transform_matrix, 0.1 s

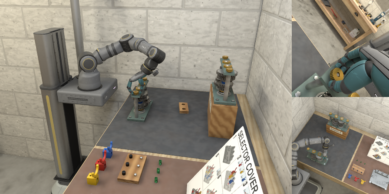R 394 -173 984, 0 0 -100, -98 -20 0, 27, tips 12 20 104, 20 59 105, 5 59 105. Base. Camera 681 -1293 1478, -19 89 -41, 98 21 0
matrix: 0.201 -0.980 0.003 0.394 -0.980 -0.201 -0.001 -0.173 0.002 -0.003 -1.000 0.984; gripper: 0.027; thumb: 0.012 0.020 0.104; index: 0.020 0.059 0.105; middle: 0.005 0.059 0.105
base: 0.000 0.000 0.000

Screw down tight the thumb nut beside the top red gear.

matrix: 0.197 -0.980 0.003 0.394 -0.980 -0.197 -0.002 -0.172 0.003 -0.002 -1.000 0.986; gripper: 0.030; thumb: 0.013 0.018 0.104; index: 0.020 0.061 0.105; middle: 0.005 0.061 0.105
